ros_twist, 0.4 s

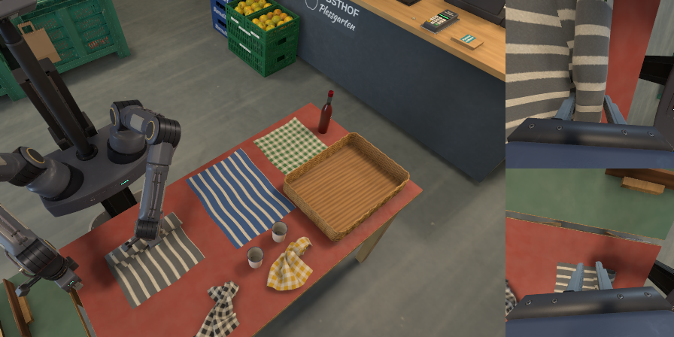R 508 -236 171, 0 0 -100, -97 -25 0, 22. L 425 28 38, -44 0 -90, -90 1 44, 51. Base. Camera 1118 1 1216, -47 36 -80, 62 78 -1

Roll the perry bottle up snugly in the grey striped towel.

right_twist: {linear: {x: 0.000, y: 0.000, z: 0.000}, angular: {x: 0.00, y: 0.00, z: 0.00}}
right_gripper: {position: 0.022}
left_twist: {linear: {x: 0.016, y: -0.001, z: -0.005}, angular: {x: 0.00, y: 0.45, z: 0.00}}
left_gripper: {position: 0.040}
cmd_vel: {linear: {x: 0.000, y: 0.000}, angular: {z: 0.000}}
